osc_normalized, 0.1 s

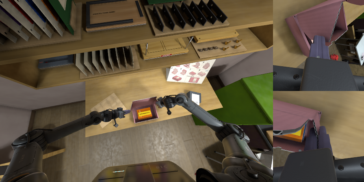R 399 -218 192, 23 13 -96, 51 -86 1, 6. L 344 57 187, 19 -70 -69, -42 -69 59, 0. Base. Head -5 69. Camera 216 -5 1007, 36 -3 -93, -9 -100 0

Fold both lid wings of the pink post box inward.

[-0.009, 0.026, 0.003, 0.004, 0.004, -0.201, 1.00, -0.007, -0.044, 0.002, 0.000, 0.000, 0.000, 0.99, 0.000, 0.000, 0.000, 0.000, 0.000]
